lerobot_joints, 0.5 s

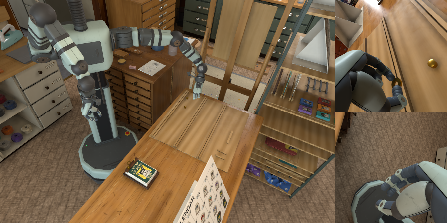R joints 147 -13 26 117 11 -30 113, 405 -44 263, 0 51 -86, 1 -86 -51, 14, tips 12 25 105, 20 52 105, 6 52 105, -8 34 55. L joints 94 75 -11 53 -57 -38 -77, 299 599 88, 1 0 -100, -79 62 -1, 6, tips 15 -25 91, 15 -50 92, 6 -37 53, -9 -36 48. Torso joints 822. Base. Camera 1203 -69 1048, -63 33 -71, 42 91 4
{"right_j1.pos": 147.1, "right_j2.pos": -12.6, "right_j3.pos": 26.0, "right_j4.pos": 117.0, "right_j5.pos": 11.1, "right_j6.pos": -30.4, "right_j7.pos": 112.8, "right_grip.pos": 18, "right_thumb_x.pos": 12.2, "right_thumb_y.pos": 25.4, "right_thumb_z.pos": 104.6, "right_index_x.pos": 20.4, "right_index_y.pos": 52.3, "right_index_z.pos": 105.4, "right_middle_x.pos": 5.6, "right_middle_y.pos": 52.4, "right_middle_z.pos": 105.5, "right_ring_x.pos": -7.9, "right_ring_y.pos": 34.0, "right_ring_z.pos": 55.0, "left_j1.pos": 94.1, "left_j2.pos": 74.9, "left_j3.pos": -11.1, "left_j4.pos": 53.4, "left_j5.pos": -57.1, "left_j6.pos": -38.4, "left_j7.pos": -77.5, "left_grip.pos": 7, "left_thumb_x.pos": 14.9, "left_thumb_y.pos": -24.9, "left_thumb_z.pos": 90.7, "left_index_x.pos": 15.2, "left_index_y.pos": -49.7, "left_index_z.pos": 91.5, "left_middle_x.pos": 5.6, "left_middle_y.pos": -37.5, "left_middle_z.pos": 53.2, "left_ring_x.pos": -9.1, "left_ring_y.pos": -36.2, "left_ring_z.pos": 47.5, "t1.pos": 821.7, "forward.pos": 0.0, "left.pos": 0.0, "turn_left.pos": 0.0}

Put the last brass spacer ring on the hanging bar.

{"right_j1.pos": 147.1, "right_j2.pos": -12.6, "right_j3.pos": 26.0, "right_j4.pos": 117.0, "right_j5.pos": 11.1, "right_j6.pos": -30.4, "right_j7.pos": 112.8, "right_grip.pos": 18, "right_thumb_x.pos": 12.1, "right_thumb_y.pos": 25.4, "right_thumb_z.pos": 104.6, "right_index_x.pos": 20.4, "right_index_y.pos": 52.3, "right_index_z.pos": 105.4, "right_middle_x.pos": 5.6, "right_middle_y.pos": 52.4, "right_middle_z.pos": 105.5, "right_ring_x.pos": -7.9, "right_ring_y.pos": 34.0, "right_ring_z.pos": 55.1, "left_j1.pos": 104.0, "left_j2.pos": 72.3, "left_j3.pos": -26.1, "left_j4.pos": 55.2, "left_j5.pos": -63.3, "left_j6.pos": -35.5, "left_j7.pos": -72.9, "left_grip.pos": 0, "left_thumb_x.pos": 14.9, "left_thumb_y.pos": -30.0, "left_thumb_z.pos": 88.4, "left_index_x.pos": 16.3, "left_index_y.pos": -44.0, "left_index_z.pos": 88.6, "left_middle_x.pos": 5.6, "left_middle_y.pos": -37.4, "left_middle_z.pos": 53.4, "left_ring_x.pos": -8.6, "left_ring_y.pos": -36.0, "left_ring_z.pos": 47.6, "t1.pos": 821.7, "forward.pos": 0.0, "left.pos": 0.0, "turn_left.pos": 0.0}
